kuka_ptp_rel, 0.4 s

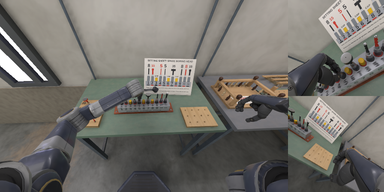R joints 101 71 -51 111 83 -95 1, 348 -443 257, 0 1 -100, 100 0 0, 36, tips 15 21 125, 24 72 126, 7 72 125, -10 40 66, -21 40 59. L joints 17 64 -72 89 26 -87 62, 569 30 124, 6 0 -100, -100 -4 -6, 3, tips 15 -36 124, 23 -53 126, 7 -55 126, -10 -41 60, -21 -40 55. Torso joints 613. Base. Head 0 46. Camera 114 -1 615, 70 0 -72, 0 -100 0

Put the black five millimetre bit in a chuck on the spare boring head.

R: PTP_REL {A1 0.00, A2 0.02, A3 0.01, A4 0.06, A5 0.01, A6 -0.01, A7 0.06}
R: GRIP(35.8)
L: PTP_REL {A1 0.12, A2 0.09, A3 0.16, A4 0.24, A5 0.12, A6 -0.23, A7 -0.10}
L: GRIP(25.4)
L: SET_thumb({thumb_x -0.2, thumb_y 10.8, thumb_z 0.2})
L: SET_index({index_x 0.1, index_y -14.2, index_z 0.1})
L: SET_middle({middle_x 0.0, middle_y -14.3, middle_z -0.1})
L: SET_ring({ring_x 0.1, ring_y 0.2, ring_z 1.6})
L: SET_little({little_x -0.9, little_y 0.0, little_z 0.8})
